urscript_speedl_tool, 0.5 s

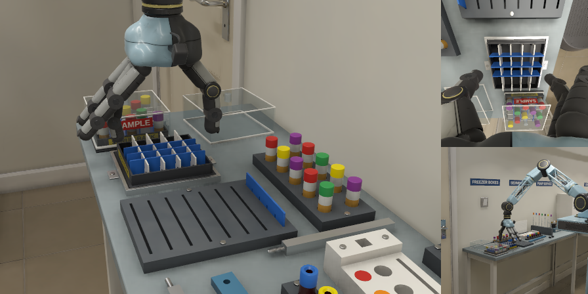R -86 294 746, -1 100 0, -96 -1 -30, 131, tips 0 -79 176, 30 124 157, 0 75 178, -30 123 159. Camera 370, 1 41 91, 100 -1 0

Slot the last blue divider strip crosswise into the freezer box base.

speedl(in_tool([0.124, -0.074, -0.006, 0.00, -0.01, 1.06]), a=5)
rq_move(35)
set_thumb([0.000, 0.000, 0.000])
set_index([0.000, 0.002, -0.002])
set_middle([0.000, 0.000, 0.000])
set_ring([0.000, 0.003, -0.002])
